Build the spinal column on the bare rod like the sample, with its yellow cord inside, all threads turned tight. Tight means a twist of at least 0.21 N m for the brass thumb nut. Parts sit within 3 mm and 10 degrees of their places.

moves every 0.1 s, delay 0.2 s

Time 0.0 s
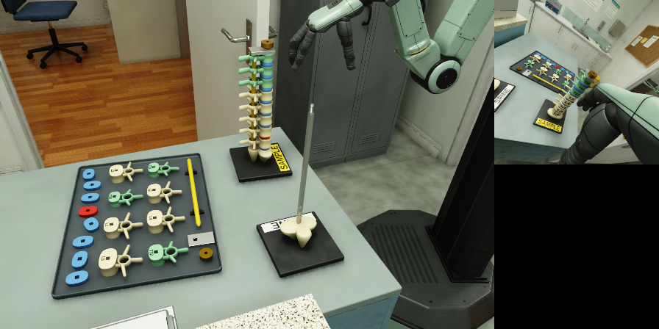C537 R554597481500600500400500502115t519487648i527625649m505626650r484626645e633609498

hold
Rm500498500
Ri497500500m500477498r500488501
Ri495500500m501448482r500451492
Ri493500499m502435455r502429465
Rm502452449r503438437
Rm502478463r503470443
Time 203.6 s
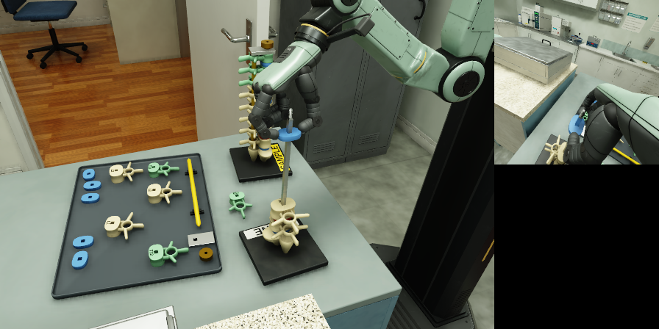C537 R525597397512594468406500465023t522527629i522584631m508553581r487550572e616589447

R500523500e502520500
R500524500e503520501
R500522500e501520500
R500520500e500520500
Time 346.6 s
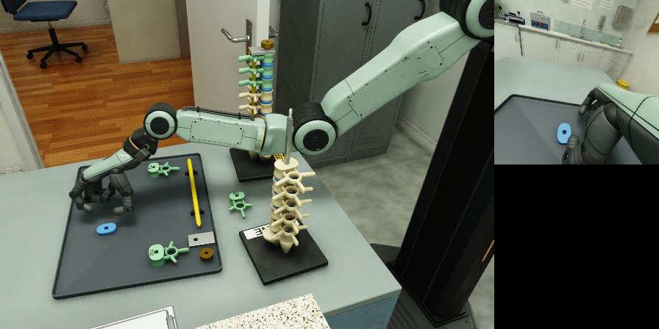C537 R423661414493593463400495506029t522523628i522589630m508552590r486549580e544620443

R501499499502492497500
R500499499501495499500
R500500500
hold
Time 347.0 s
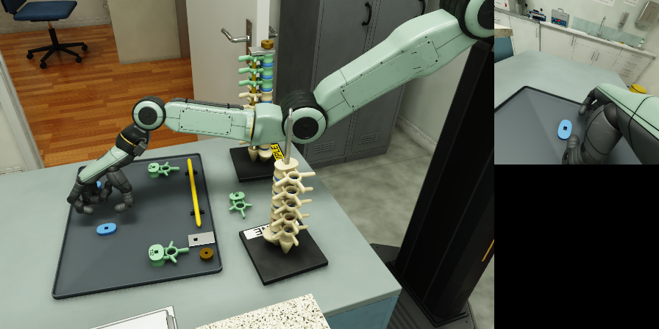C537 R424661414503594466401500490029t522523628i522589630m508552590r486549580e538613444

hold
R501502496500497500500
R501505492500494500500
R501507489500492500500
R502509489500491499500
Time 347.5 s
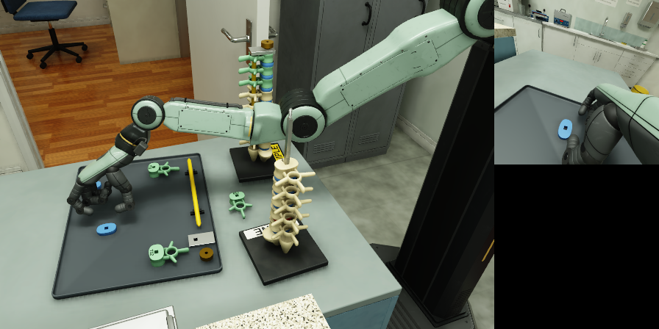C537 R424662413505594466401500486029t522523628i522589630m508552590r486549580e536611444

R501512492500493500500
R500513496
R501512499500499500500
R500508500
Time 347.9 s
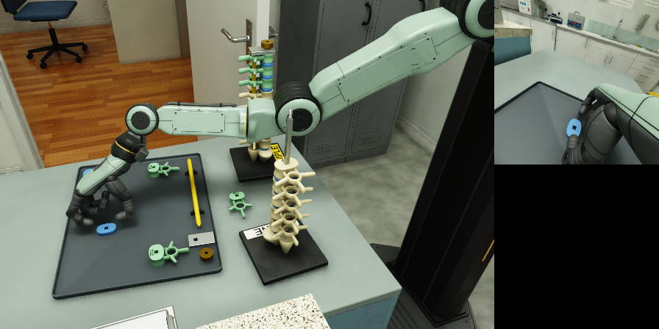C537 R425666409508594467403500475029t522523628i522589630m508552590r486549580e534608444

R500504500
hold
hold
R500500500t500503500i500497500
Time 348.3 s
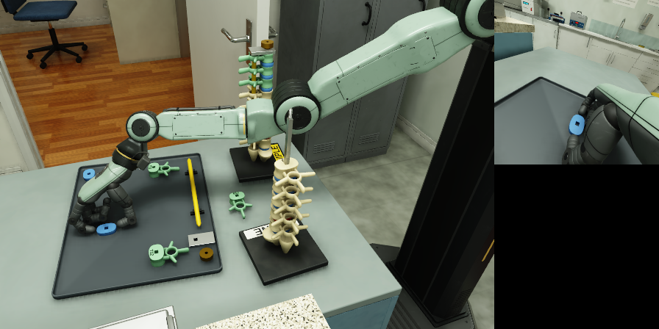C537 R425670409509594467403500474029t522523628i522589630m508552590r486549580e533607444

Rt500505500i500495500
hold
Rt500504500i500496500
Rt500499500i500499500
Rt500502499i500498499m500500498r500500498
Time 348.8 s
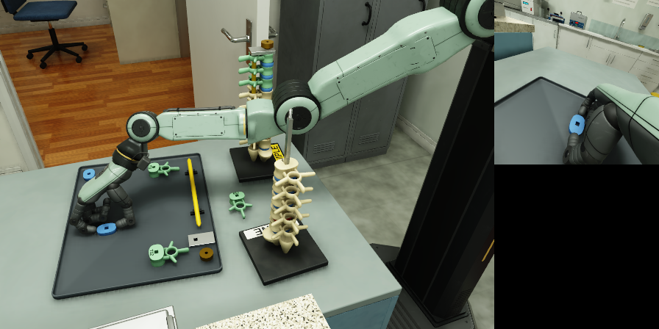C537 R425670409509594467403500474023t522527629i522585630m508552590r486549580e533607444

R500498500i501497499m500499496r500500496
R500495500t501504499
R500491500i501496500m500500496r500500496
R500487500i500496499m500500496r500500497
R500485500m500500496r500500497
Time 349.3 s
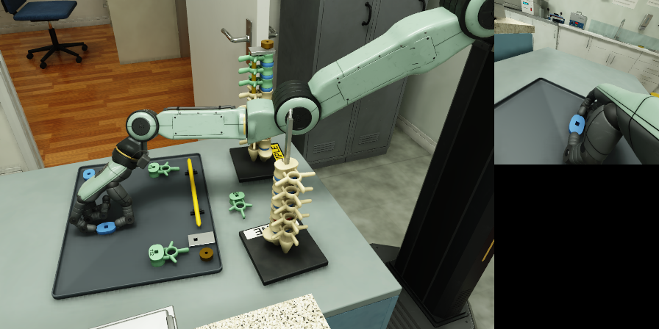C537 R425668409509594467403500474022t522527628i523585630m508551586r486549576e533607444

R500484500m500500496r500501497
R500487500
R500494500m500501497r500501497
hold
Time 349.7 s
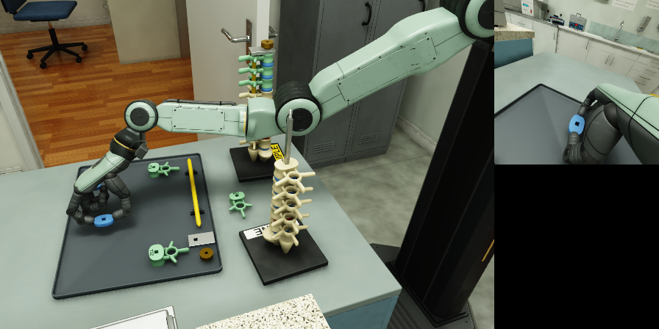C537 R425661409509594467403500475021t523528628i522585630m508552580r486550572e534608444

hold
R500498500
R500495500e500496500
R500491500e500490500
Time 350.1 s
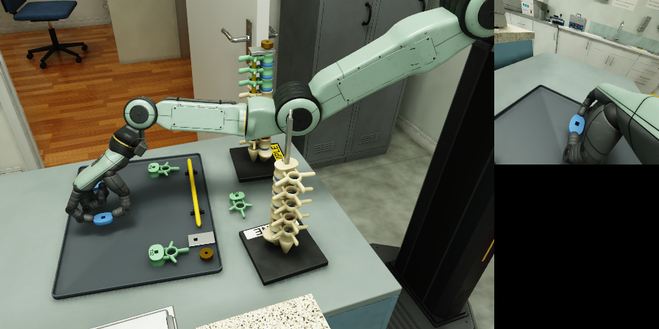C537 R425661409509594467403500474022t523528628i522585630m508553579r486550570e534608444

R500486500e500485500
R500481500m500501499r500501500e500482500
R501478500e500481500
R501474500e500479500
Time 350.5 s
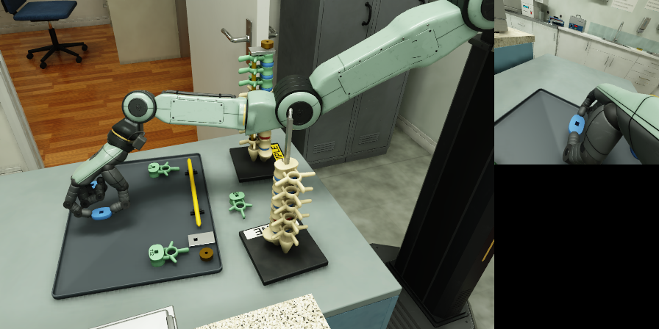C537 R425656409509594467403500474022t523528628i522585630m508553579r486550570e534604444

R500476500e500478500
R500478500e499478500
R500479500e500479500
R500479500e500479500
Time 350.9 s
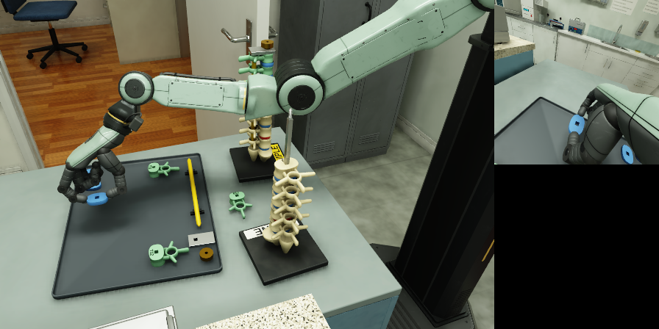C537 R425644409509594467403500474022t523528628i522585630m508553578r486551570e534592444

R500479500e500479500
R500481500e500480500
R500481500e500481500
R500481500e500481500
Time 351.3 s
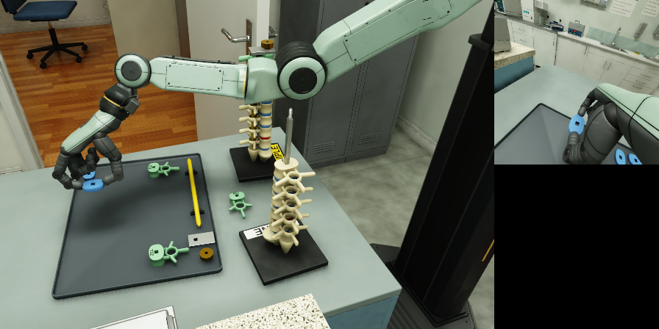C537 R425635409509594467403500474022t523528628i522585630m508553578r486551570e534585444

R500481500e500480500
R501480500e500480500
R501479500e500479500
R500479500e500478500
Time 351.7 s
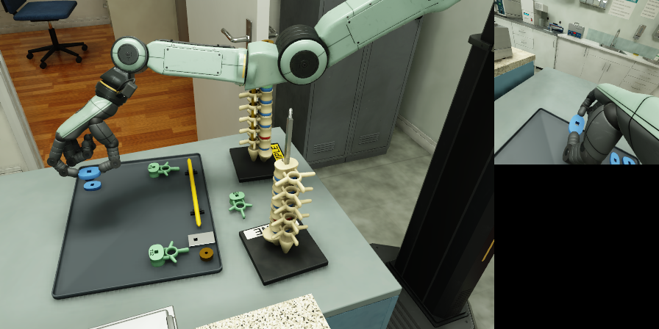C537 R425627409509594467403500474022t523528628i522585630m508553578r486551570e534576444

R500478500e499478500
R500479500e500479500
R500480500t499503500i501496499e500479500
R500479499e500479500
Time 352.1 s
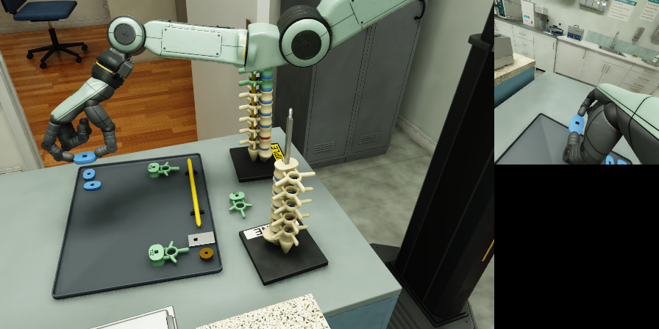C537 R425617409509594467403500474022t523528628i522585630m508553578r486551570e534567444

R500478499e500479500
R500479500e500479500
R500481500e500479500
R500484500e500480500
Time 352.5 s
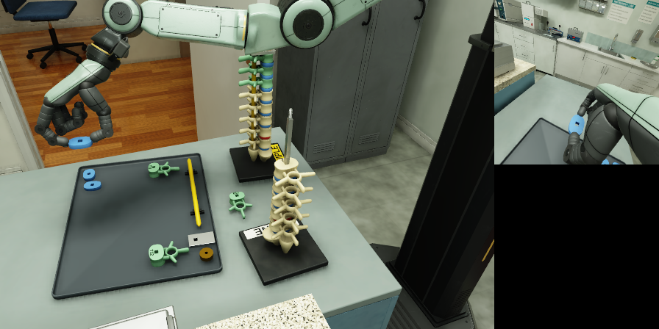C537 R425608409509594467403500474022t522527629i523584630m508553578r486551570e534557444

R500488500t500504498i500496499e500483500
R500493500i500497499e500490500
Rt500503499i500498500m500500502r500500501
Rm500499503r500499502
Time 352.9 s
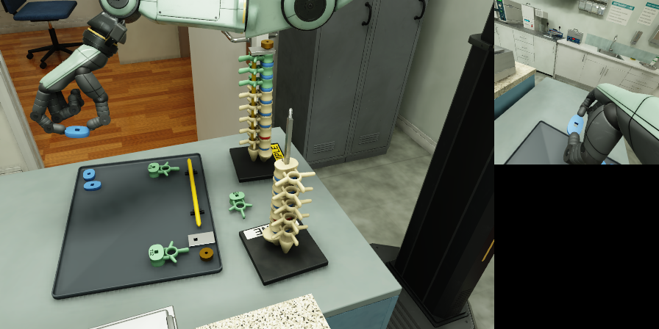C537 R425601409509594467403500474022t521528629i523583630m508553578r486551570e534549444

R500499500
Rm500500502r500499502
hold
R503498500
R513496499
